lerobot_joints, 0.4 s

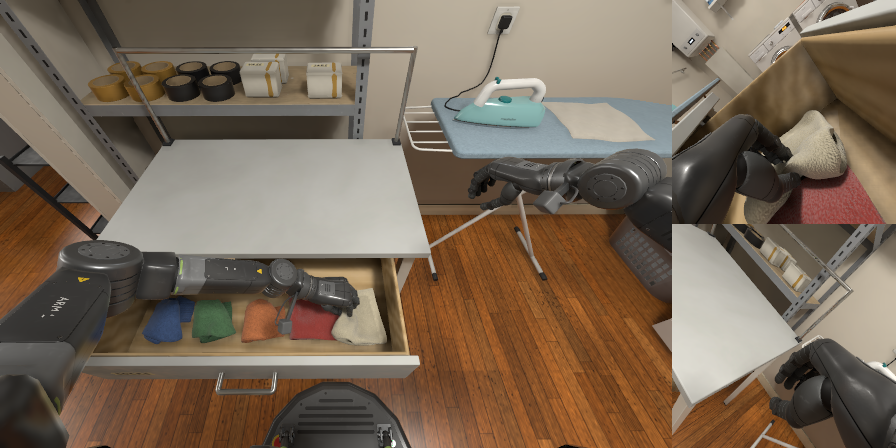R joints 43 74 -40 110 77 -45 3, 494 -318 974, 21 12 -97, 86 46 24, 18, tips 15 31 125, 21 63 126, 4 63 125, -13 63 122, -27 65 109. L joints 62 27 -112 85 -35 15 86, 354 -29 692, 0 -31 -95, 1 95 -31, 9, tips 17 -30 125, 22 -54 127, 4 -54 126, -13 -54 121, -28 -50 110. Torso joints 300. Base. Head 0 49. Camera 87 -2 1386, 63 0 -77, 0 -100 0
{"right_j1.pos": 42.6, "right_j2.pos": 73.8, "right_j3.pos": -39.7, "right_j4.pos": 110.1, "right_j5.pos": 77.0, "right_j6.pos": -45.2, "right_j7.pos": 2.8, "right_grip.pos": 18, "right_thumb_x.pos": 15.2, "right_thumb_y.pos": 30.5, "right_thumb_z.pos": 124.6, "right_index_x.pos": 21.4, "right_index_y.pos": 63.0, "right_index_z.pos": 125.8, "right_middle_x.pos": 4.4, "right_middle_y.pos": 63.0, "right_middle_z.pos": 125.2, "right_ring_x.pos": -12.5, "right_ring_y.pos": 63.5, "right_ring_z.pos": 121.8, "right_little_x.pos": -27.2, "right_little_y.pos": 65.5, "right_little_z.pos": 109.5, "left_j1.pos": 62.4, "left_j2.pos": 27.4, "left_j3.pos": -111.5, "left_j4.pos": 84.9, "left_j5.pos": -34.7, "left_j6.pos": 15.4, "left_j7.pos": 85.6, "left_grip.pos": 9, "left_thumb_x.pos": 17.4, "left_thumb_y.pos": -30.0, "left_thumb_z.pos": 125.4, "left_index_x.pos": 22.1, "left_index_y.pos": -53.7, "left_index_z.pos": 126.6, "left_middle_x.pos": 3.9, "left_middle_y.pos": -53.7, "left_middle_z.pos": 125.7, "left_ring_x.pos": -12.5, "left_ring_y.pos": -53.8, "left_ring_z.pos": 121.2, "left_little_x.pos": -28.0, "left_little_y.pos": -50.5, "left_little_z.pos": 109.8, "t1.pos": 299.8, "forward.pos": 0.0, "left.pos": 0.0, "turn_left.pos": 0.0, "pan.pos": -0.1, "tilt.pos": 48.6}

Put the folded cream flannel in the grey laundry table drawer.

{"right_j1.pos": 42.6, "right_j2.pos": 73.8, "right_j3.pos": -39.7, "right_j4.pos": 110.1, "right_j5.pos": 77.0, "right_j6.pos": -45.1, "right_j7.pos": 2.8, "right_grip.pos": 18, "right_thumb_x.pos": 15.3, "right_thumb_y.pos": 30.5, "right_thumb_z.pos": 124.6, "right_index_x.pos": 21.2, "right_index_y.pos": 62.5, "right_index_z.pos": 125.6, "right_middle_x.pos": 4.2, "right_middle_y.pos": 62.6, "right_middle_z.pos": 125.2, "right_ring_x.pos": -12.5, "right_ring_y.pos": 64.1, "right_ring_z.pos": 121.7, "right_little_x.pos": -27.7, "right_little_y.pos": 65.6, "right_little_z.pos": 109.4, "left_j1.pos": 67.4, "left_j2.pos": 26.3, "left_j3.pos": -118.0, "left_j4.pos": 86.7, "left_j5.pos": -34.9, "left_j6.pos": 12.4, "left_j7.pos": 90.0, "left_grip.pos": 50, "left_thumb_x.pos": 15.1, "left_thumb_y.pos": -14.3, "left_thumb_z.pos": 124.2, "left_index_x.pos": 20.4, "left_index_y.pos": -78.5, "left_index_z.pos": 124.8, "left_middle_x.pos": 3.8, "left_middle_y.pos": -78.5, "left_middle_z.pos": 124.7, "left_ring_x.pos": -12.6, "left_ring_y.pos": -77.4, "left_ring_z.pos": 121.1, "left_little_x.pos": -28.0, "left_little_y.pos": -76.5, "left_little_z.pos": 109.8, "t1.pos": 299.8, "forward.pos": 0.0, "left.pos": 0.1, "turn_left.pos": 0.0, "pan.pos": -0.1, "tilt.pos": 48.6}
